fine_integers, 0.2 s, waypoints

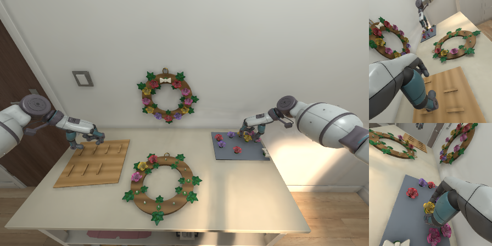R 828 -360 73, 2 6 -100, 35 94 6, 24, tips 21 28 153, 22 89 155, 9 54 91. L 694 439 143, 0 0 -100, -35 94 0, 31, tips 24 -23 135, 24 -93 136, 8 -55 93. Base. Head 0 38. Camera 196 0 669, 79 0 -62, 0 -100 0
82809,-36009,7321,5501,30828,943,2354,2122,2754,15323,2220,8886,15464,873,5409,9081,69417,43907,14260,5516,-30916,-20,3062,2399,-2301,13536,2426,-9336,13630,801,-5471,9306,0,0,0,-1,6649

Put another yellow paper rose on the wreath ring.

80527,-31577,9763,5498,30837,950,2219,2113,2783,15305,2225,8803,15456,867,5406,9065,69373,43925,14249,5517,-30921,-22,3040,2395,-2281,13537,2437,-9337,13624,799,-5480,9306,-6,-4,-1,2,6649
